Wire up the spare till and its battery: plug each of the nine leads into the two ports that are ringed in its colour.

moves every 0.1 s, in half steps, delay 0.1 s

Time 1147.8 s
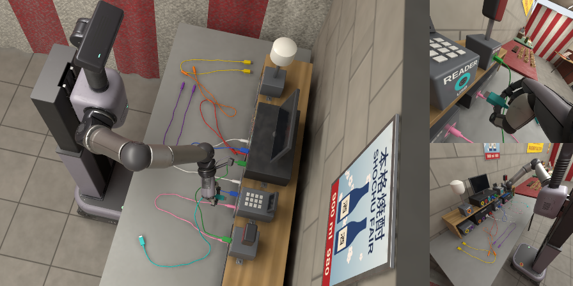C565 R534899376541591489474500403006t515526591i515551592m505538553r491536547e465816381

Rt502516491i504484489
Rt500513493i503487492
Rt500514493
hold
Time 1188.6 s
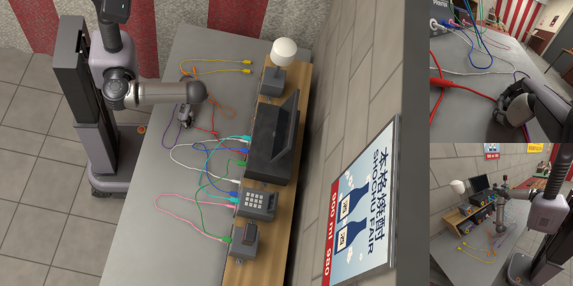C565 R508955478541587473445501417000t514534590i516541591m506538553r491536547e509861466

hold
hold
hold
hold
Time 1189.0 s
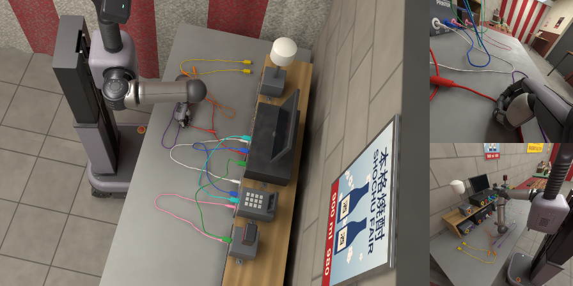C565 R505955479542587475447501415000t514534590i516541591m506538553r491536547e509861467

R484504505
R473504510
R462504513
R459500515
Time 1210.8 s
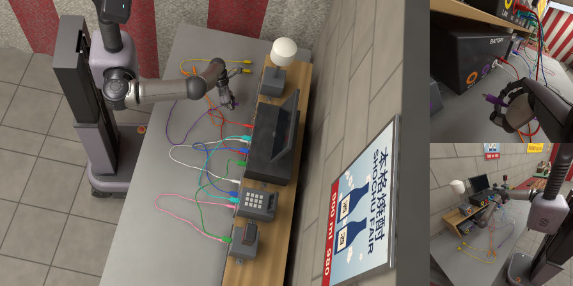C565 R555940496548588493485500401003t515528590i518547592m506538552r491537547e509861469

R505526402t502508496
R502524412
R501522423i502492496
R500514448
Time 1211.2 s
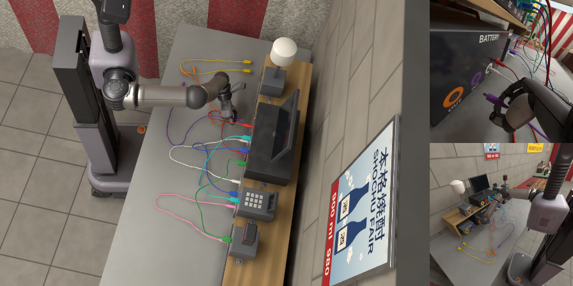C565 R557944480548587490479500402003t515527590i515547591m506538552r491537547e509861460

hold
hold
hold
hold
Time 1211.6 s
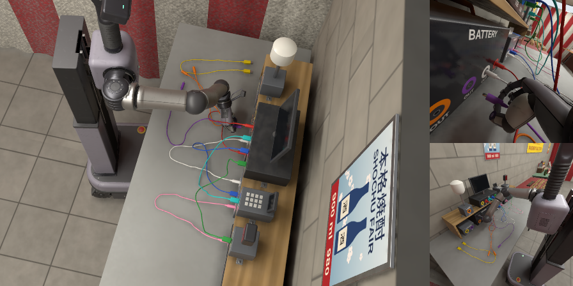C565 R557946473548587490480500402003t516527590i517547592m506538552r491537547e509861455

R518498494501502504500
R535498490503502508500
R543500488503502508500
R542500489
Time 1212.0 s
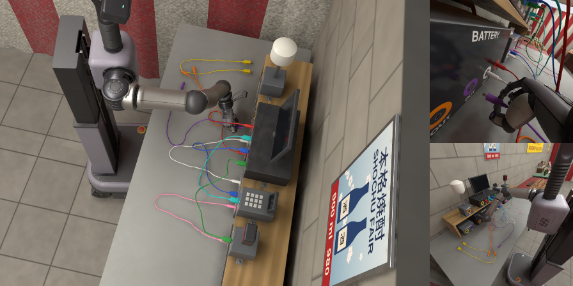C565 R559946472546588490479500402003t516527590i517547592m506538552r491537547e509861455

R532500496
R523498501
R514496502500500500500
hold
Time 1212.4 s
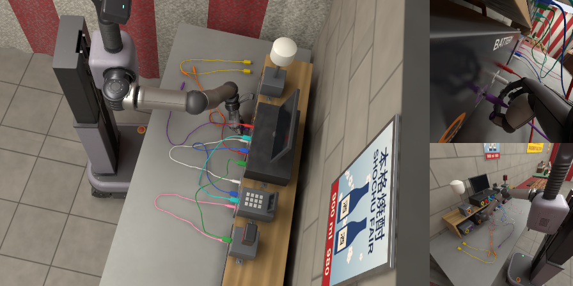C565 R564947471544589491478500402003t516527590i517547592m506538552r491537547e509863456

R504498502t502510496i501490493
Rt502512495i501488492
Rt502513494i502487492
Rt503515493i503486491
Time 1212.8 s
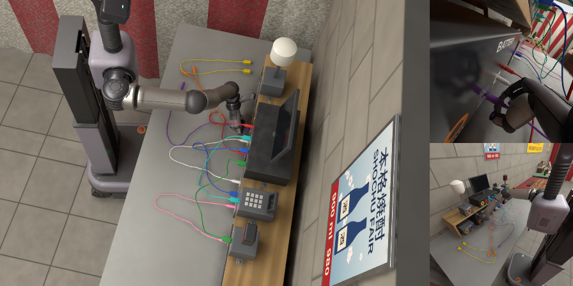C565 R565947471544589491478500402003t515527590i515547591m506538552r491537547e509864457

R503498500t503519489i504483487
R508498501t504526483i506477480m500500501
R515498504t504527482i506476479
R521500505
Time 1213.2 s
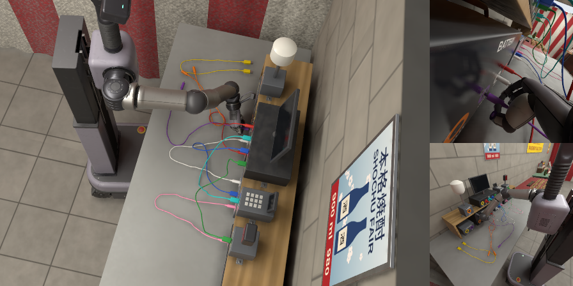C565 R565947471544589491478500402002t515528590i516547591m506538552r491537547e509864457

R524498505t505526481
R522498504i507475478m500500499
hold
R518498501
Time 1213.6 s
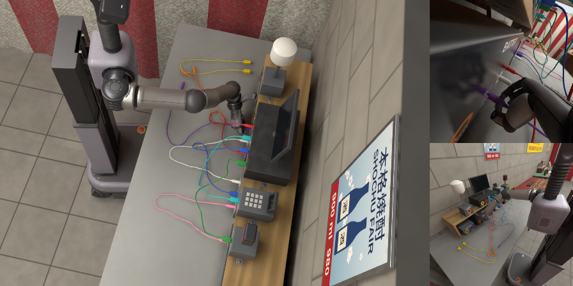C565 R567947472544589490478500402001t514530589i515548591m506538553r491537547e509865459

hold
hold
hold
R518496497499498498500
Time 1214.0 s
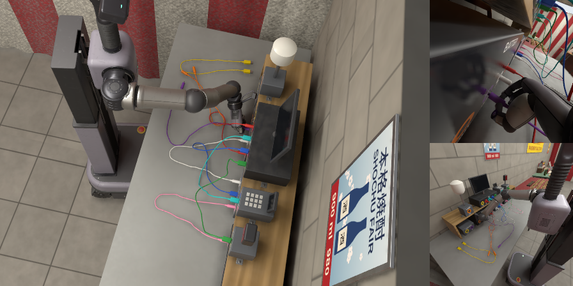C565 R567947472544589490478500402000t514530589i515548591m506538552r491537547e509865459

R519496496500496497500
R519494499
R520492500
R519494499
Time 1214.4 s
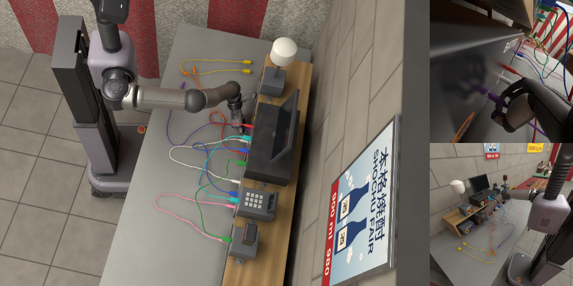C565 R567947472545589491479501402000t514530589i515549591m506538552r491537547e509865459

R518498497
R512502493
R511502492
R512500496
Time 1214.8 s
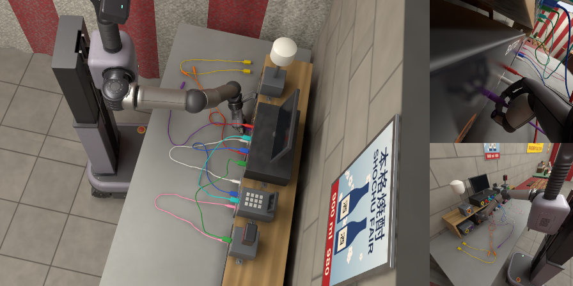C565 R568946472545589491479501402000t515530589i515549591m506538552r491537547e509865458

R512498499
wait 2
R504498499
R496498501
hold
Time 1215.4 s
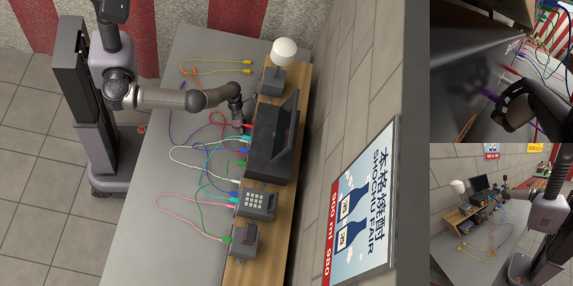C565 R568947472545589492480501402000t515530589i515549591m506538552r491537547e509864458

R496500501
hold
hold
hold
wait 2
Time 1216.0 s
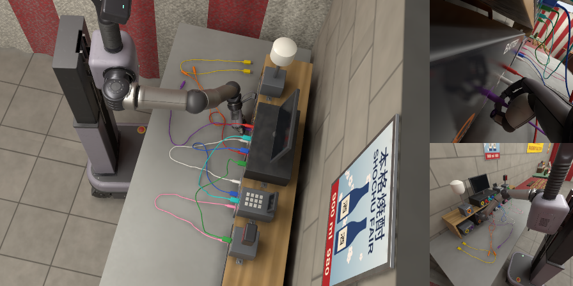C565 R567947472545589491480501402000t516530589i515548591m506538552r491537547e509864458

R496498501
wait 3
Rt501520487i505479485
Rt500507496i501492496
Rt500499500i500501500
Rt501498500i500502500
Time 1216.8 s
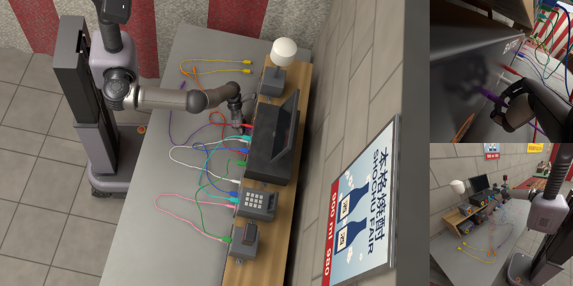C565 R567947472545589491480501402002t516529590i515549592m506538552r491537547e509864458

R497500502t501497500i500503500
Rt500496500i499503500
Rt498491500i499509499m500499504r500499504
Rt498493501i499507499m500498506r500497505
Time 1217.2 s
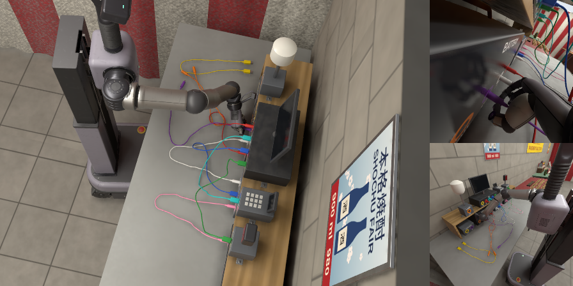C565 R567947472545589491480501402007t516525590i515552592m506538552r491537547e509864458

Rt498496501m500499506r500498506
Rm499500506r500499505
R497496502r500500504
R488480504m500500503
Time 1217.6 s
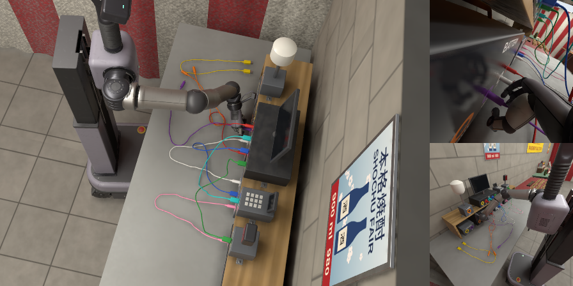C565 R567947472545589491480501402015t514520591i514559591m505537560r491534553e509864458

R478462511m500500502
R471444531
R467432556
R458428578
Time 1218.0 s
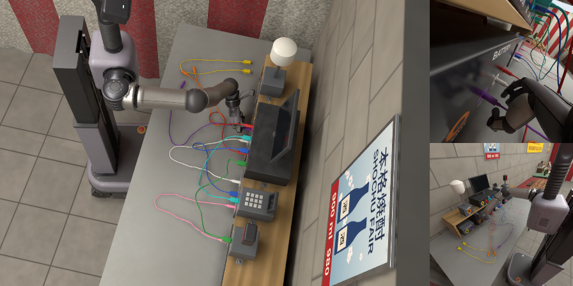C565 R564941474545589491480501402015t514520591i514559591m505537562r491534555e509860457

R447428593e499466533
R433434598
R422442597
R415448594
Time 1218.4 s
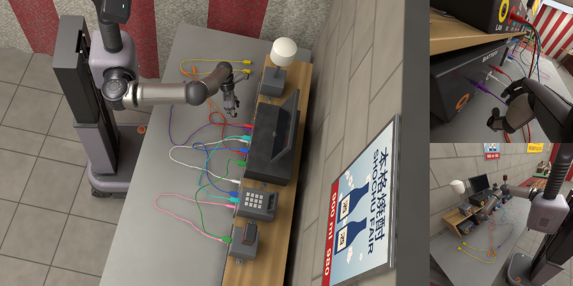C565 R555930490545589491480501402015t514520591i514559591m505537562r491534555e509853462

R413452591
R423458578
R436468562e492480543
R459480539e492482530
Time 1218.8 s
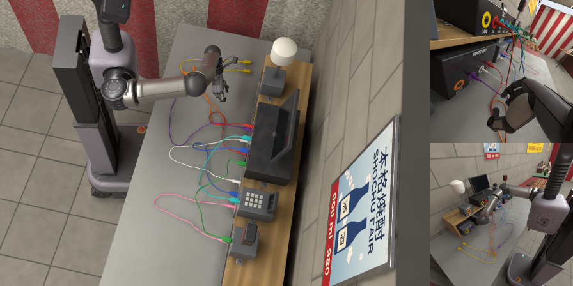C565 R543923503545589491480501402015t514520591i514559591m505537562r491534555e508850469

R476488522
hold
hold
hold
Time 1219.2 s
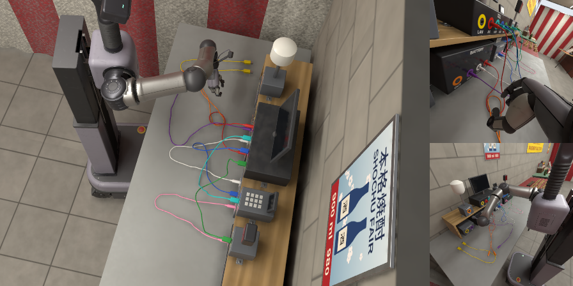C565 R540922506545589491480501402015t514520591i514559591m505537562r491534555e508848471

hold
B500499503
B501496512
B503491525
B505486539
